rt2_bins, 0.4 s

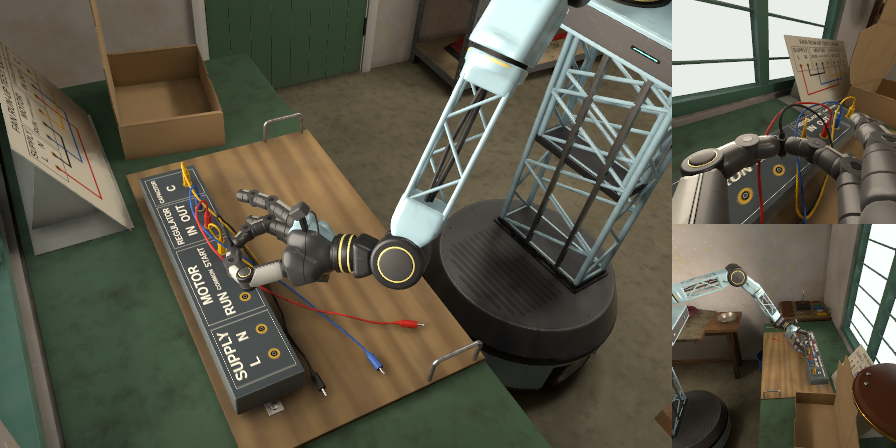R 964 44 121, 68 -70 -24, -72 -70 1, 5, tips 0 -17 158, 30 93 177, 0 11 161, -30 93 177. Camera 1213 660 847, -42 -57 -71, -84 53 7

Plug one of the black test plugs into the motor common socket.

0 128 128 124 128 125 128 255 128 128 128 128 128 128 128 128 128 128 128 128
